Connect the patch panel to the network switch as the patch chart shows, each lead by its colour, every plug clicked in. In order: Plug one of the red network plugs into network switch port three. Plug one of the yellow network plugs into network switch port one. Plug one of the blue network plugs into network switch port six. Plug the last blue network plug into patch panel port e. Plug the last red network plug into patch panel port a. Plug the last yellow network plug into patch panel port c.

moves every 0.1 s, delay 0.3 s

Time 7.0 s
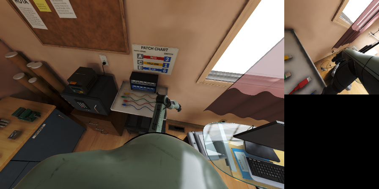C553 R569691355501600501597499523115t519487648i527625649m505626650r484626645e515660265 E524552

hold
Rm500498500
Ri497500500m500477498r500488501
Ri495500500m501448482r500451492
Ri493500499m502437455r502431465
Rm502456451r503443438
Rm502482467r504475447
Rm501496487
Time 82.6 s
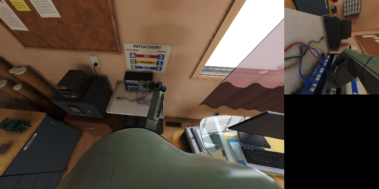C554 R508668400503569572400496509001t520542648i521571650m508554576r487552567e512654282 E485554

R500500504
Rt502511497i502489497r500500501
Rt502513496i502487496
Rt501515495i502485495
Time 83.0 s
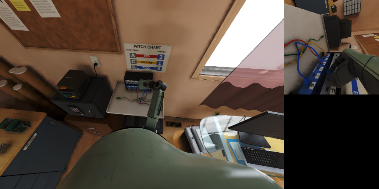C554 R508668403503569572400496508001t520542648i521571650m508554576r487552567e513653285 E485554

Rt502517495i503484495
R501500501t502519493i503481493
R501500502500499500500
R501501503500498500500t502517494i502483494
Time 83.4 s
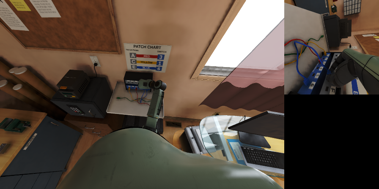C554 R508668403503569572400496508001t521542648i521571650m508554576r487552568e513652285 E485554

R502501504501497500500t502518494i503481493
R502501506501497500500
R502501509500498500500
R502501511500498500500
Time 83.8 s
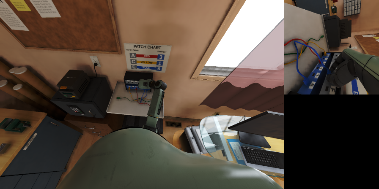C554 R508668404502569572400496507000t520543648i521571650m508554576r487552568e514652286 E485554

R502502512
R501502511
R501502509
hold
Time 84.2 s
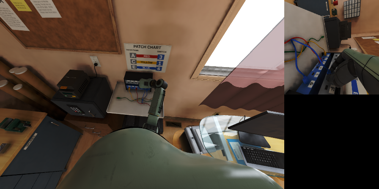C554 R509668406499569572400495503000t521543648i521571650m508554576r487552568e515650290 E485554

hold
hold
R501502505500501500500t498518494
R500502502500502500500
R500501500500503500500
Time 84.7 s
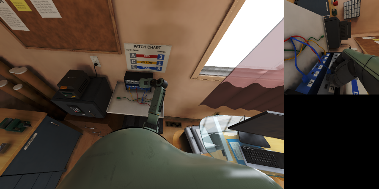C554 R509668407499569572400495502000t523543648i521571650m508554576r487552568e515650291 E485554

R499501499
R500501499
hold
Rt499513496i502486496
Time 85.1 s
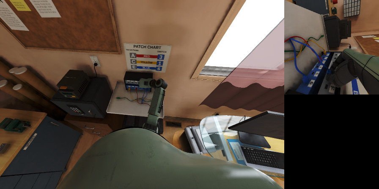C554 R509668406501569572400495505000t521543648i521571650m508554576r487552568e515651288 E485554

Rt499511497i502488497
Rt499506498i501493498
R500500501t500502499i501497499
Rt500501500i500499500
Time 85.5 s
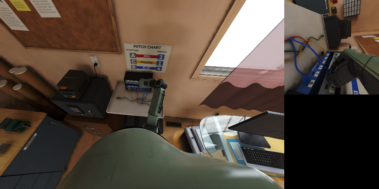C554 R509668405501569572400495506001t521543648i521571651m508554576r487552568e514651288 E485554

R500500501t500501500
Rt500501500i500499500
Rt500500499i500500499
Rt500497500i500502499
Rt500495500i499504499
Rt500495500i499504499
R500500500t500498500i500502500m500499503r500498503
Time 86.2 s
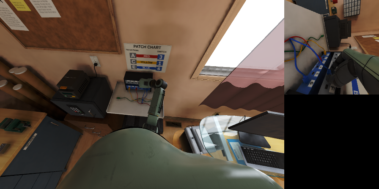C554 R509668406501569572400495505003t521541648i521573651m508554576r487552568e514651288 E485554

Rt499499500m500500505r500497507
Rm500499509r500497508
Ri500499500r500499506
Rm500499504
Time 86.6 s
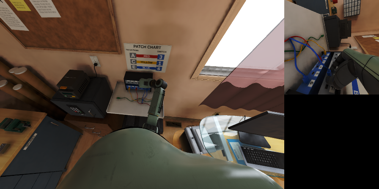C554 R509668406501569572400495505010t521536648i521577650m508553578r487551570e514651288 E485554

Rm500500502
R500499500t499500500
R499496497
R499491494t499500500
R500485490500501500500m500500502r500500501
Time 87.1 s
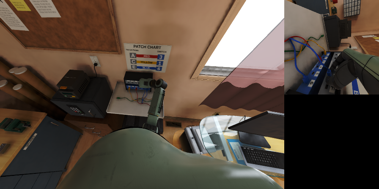C554 R509668406501569572400495505009t520536648i521577650m508552585r487549577e514651288 E485554

R501482487500503500500t500498500i500502500r500500502
R505487487500507500500t500495500i499504500m500500502
R509493489500511500500m500500502
R512499491499515500500r500500501
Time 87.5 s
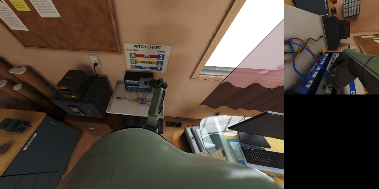C554 R509664403501569572400495506009t520536648i521577650m508552587r487549577e514651287 E485554

R514504492499517499500
R515506493500518499500
R515505493500518500500
R515506492500518500500
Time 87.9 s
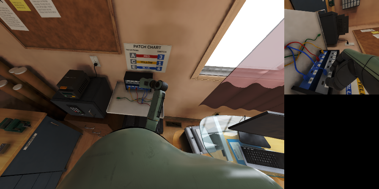C554 R513660398513570570403495522016t519532648i520580650m508552589r487549579e512655280 E485554

R516508491499518499500
R515509489499518499500
R515510488500518499500
R515512486500518499500
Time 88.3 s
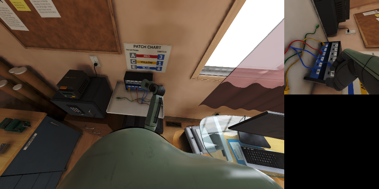C554 R521663394532570564413496548016t519531648i520580650m508552590r487549580e509658272 E485554

R515515484499518499500
R514516483499518499500
R514517481500518499500
R515519479500518499500
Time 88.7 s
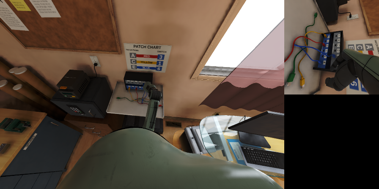C554 R529668388549571551429497571016t519531648i520580650m508552590r487549580e505660264 E485554

R515521478499518499500
R515521477499518499500
R514521478499518499500
R512519480499516500500
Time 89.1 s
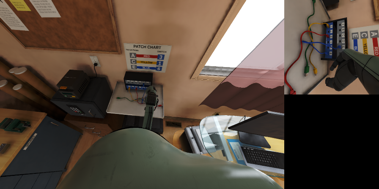C554 R536676379561571535452498588016t519531648i520580650m508552590r487549580e502662255 E485554

R511516484499513500500
R508511488499509499500
R505507492500506499500
R503505495500504500500
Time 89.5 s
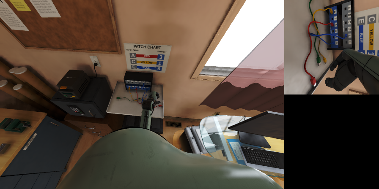C554 R542685369568571517477499597016t519531648i520580650m508552590r487549580e501662248 E485554

R501503498499502500500
R501501499
hold
hold
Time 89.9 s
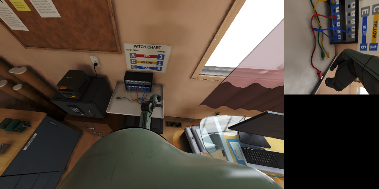C554 R545688364570571509487499599016t519531648i520580650m508552590r487549580e500662246 E485554

hold
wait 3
R500505500
R501510500
R503516500
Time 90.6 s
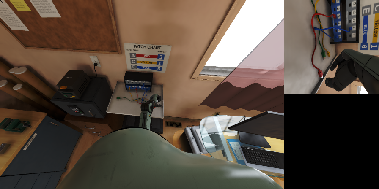C554 R545689364570571508488500599016t519531648i520580650m508552590r487549580e500662246 E485554

R503519501500501500500t500502500i500497500
R502517501i500497499
R500512500t500508499i501491498m500500498r500500498
R500508499t500502500i500499500m499500500r500499500
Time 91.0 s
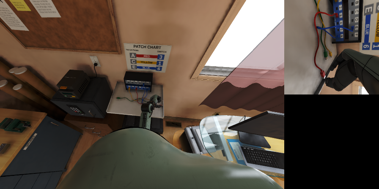C554 R546693364570571508488500599016t519531648i520580650m508552590r487549580e500662246 E485554

R500505500t501504499i501496499m500500499r500500499
Rt500498501i500503501m500500501r500500501
Ri500503501
Ri499504501
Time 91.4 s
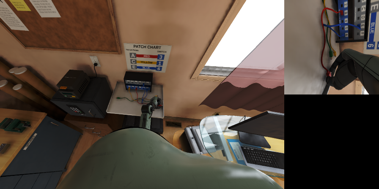C554 R546699364570571508489500599007t520537648i521574649m508552588r487549579e500663245 E485554

Ri499504501
Rt500503500i500501501
Rt500506500i500497501
Rt500506500i501496500
Rt500506500i501494500
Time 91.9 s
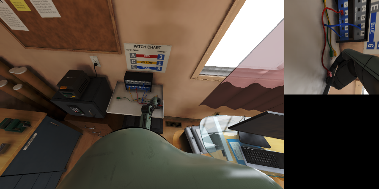C554 R547699364570571508488500599010t519535649i521576650m508552589r487549579e500663246 E485554

Rt500505500i501493500
Rt500503500i501493500
Rt500507497i501492497m500500499r500500499
Rt502514495i503485494m500500496r500500496
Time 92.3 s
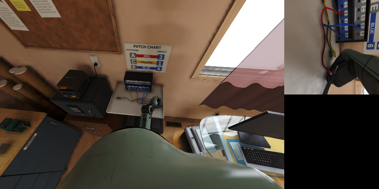C554 R546699365570571508488500599002t520541649i521573651m508552589r487549579e500663245 E485554

Rt502520492i504479491
Rt502519493m500500496r500500496
Rt502518494m500500496r500500497
Rm500500496r500500497
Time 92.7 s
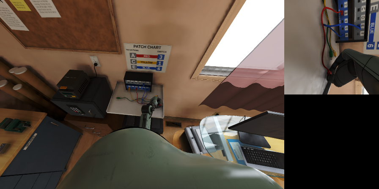C554 R546699365570571508488500599000t519543648i521572651m508552587r487549577e500663245 E485554

Rm500500496r500501497
R500501499
R500497499t503518494i503480493m500500496r500501497
R499490499
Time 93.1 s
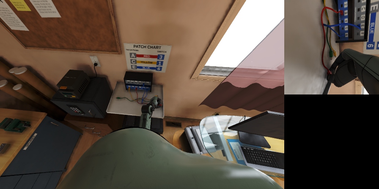C554 R547699365570570508488500599000t519544648i521572650m508553582r487549573e500663245 E485554

R496479499500498500500t502513496i502486495m500501497r500501497
R491472499500495500500t502508498i502490497m500501498
R482475498500492500500m500501498r500501498
R474479497501488501500t502511497i502488496r500501499
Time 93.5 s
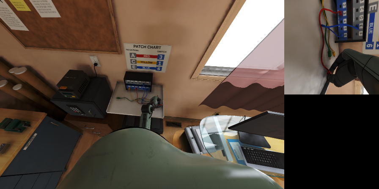C554 R546695364570571508488500599000t519543648i521571650m508553578r487550569e500663245 E485554

R467481496501484501500t502513496i502487496
R462482495500482500500t502515495i502485495
R462483496500482501500t502517494i502483494
R462483498501481501500t503518494i503481493
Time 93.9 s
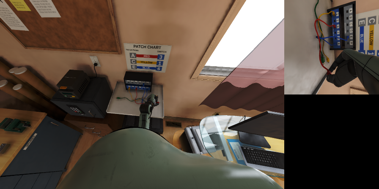C554 R537685364568571520473499596001t520542649i522571650m508554575r486551567e500663242 E485554

R462482501501481501500t503519494i503480493
R463481504500481501500
R464481508500481501500
R464480513501481502500
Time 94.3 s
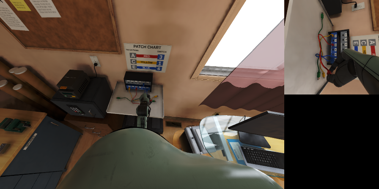C554 R519677363559571539447498584000t519543648i521571650m508554575r486552567e499662237 E485554

R464479520501481502500
R465479526500481501500
R466482529500481501500
R467486530501481502500
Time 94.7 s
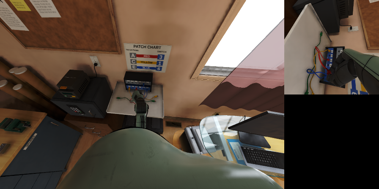C554 R502668368545571555425497566000t519543649i521571650m508554575r486552567e500663241 E485554

R467492530501481502500
R466496530501481501500
R467500530501481501500
R469504530500482502500
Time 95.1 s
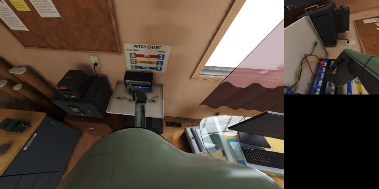C554 R486661381527570566409496542000t519543649i521571650m508554575r486552567e500661258 E485554

R478512529500487502500
R488517526500492501500
R496516519
R501511513
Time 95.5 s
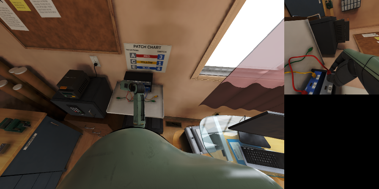C554 R472662395507570571401494516000t519543649i521571650m508554575r486552567e499658274 E485554

R502506509
R501502506t503516495i503483494
R500500503t503510497i502489497
R500500501t502508497i501491497
